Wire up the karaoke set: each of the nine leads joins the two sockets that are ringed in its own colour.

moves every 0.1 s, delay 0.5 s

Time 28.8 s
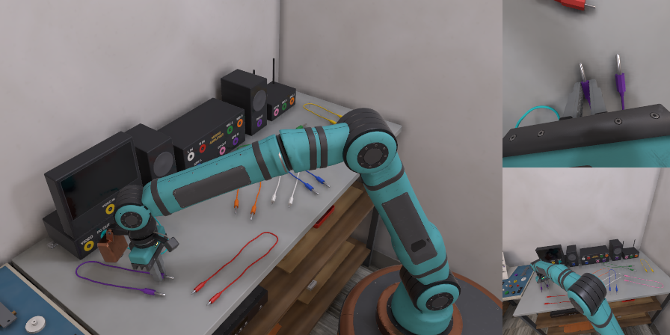C536 R436733453514599497474500403012

R496418504499491516500
R497417504500489516500
R497418504501487517500
R498417503502484517500
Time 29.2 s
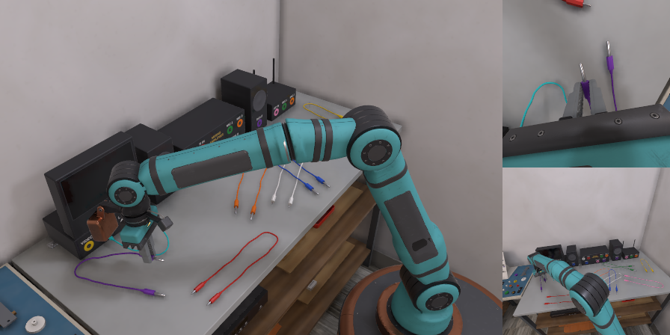C536 R431715455505600495475497403012

R498417503503482518500
R498416503505480519500
R498417503506479519500
R498417503508479519500
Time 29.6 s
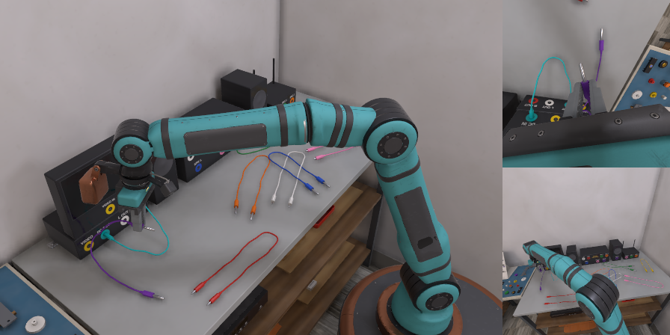C536 R428688456488599494486492401012

R499416504509479519500
R500417506510479520500
R503418511511480519500
R511425523512482518500
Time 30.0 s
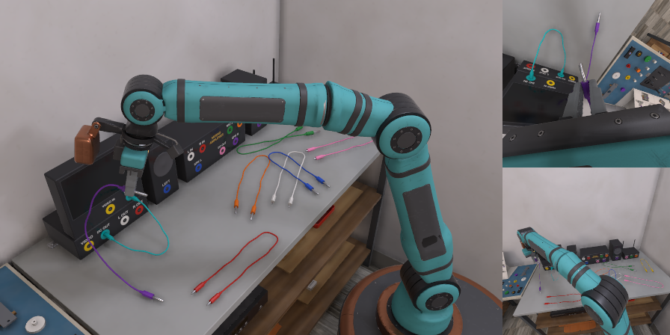C536 R427662457470595493506495400012

R520435536514485515500
R530453551515487511500
R537471561516489507500
R541487567516491504500
